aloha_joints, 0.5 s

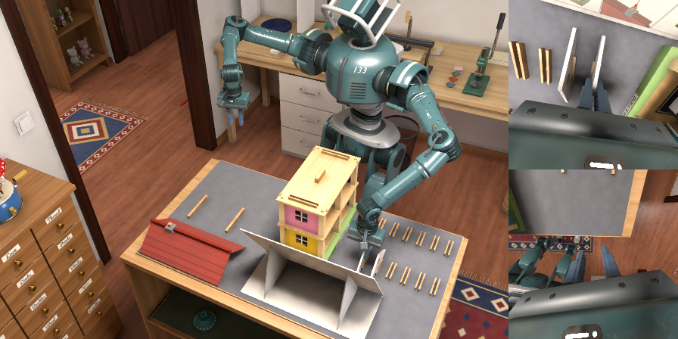R joints 121 52 -117 104 -73 84 17, 448 -259 286, 0 0 -100, 49 -87 0, 30. L joints 89 53 -119 79 -85 61 40, 494 377 56, 0 0 -100, 26 -97 -1, 6. Torso joints 489. Base. Camera 1503 971 1419, -51 -56 -65, -70 71 -6
[1.556, 0.932, -2.084, 1.385, -1.477, 1.058, 0.695, 0.05, 2.105, 0.915, -2.040, 1.820, -1.268, 1.465, 0.295, 0.27, 0.489, 0.000, 0.000, 0.000]

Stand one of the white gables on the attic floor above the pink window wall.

[1.593, 0.949, -2.085, 1.413, -1.474, 1.089, 0.701, 0.00, 2.103, 0.916, -2.042, 1.822, -1.270, 1.463, 0.296, 0.27, 0.490, 0.000, 0.000, 0.000]
